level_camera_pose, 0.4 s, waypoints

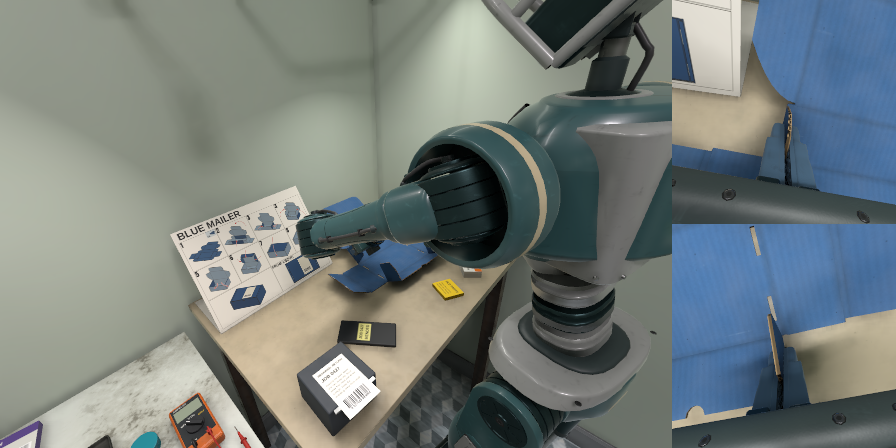R 280 574 878, -11 99 13, 78 0 62, 2. L 11 563 876, -43 72 55, 78 -1 62, 2. Base. Camera 615, -4 46 89, 100 10 0
R570644469489599513578500562002 L503641469457572555578499562002 B500500500

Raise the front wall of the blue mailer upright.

R569643470504600496580499560000 L504641467449554567580500560001
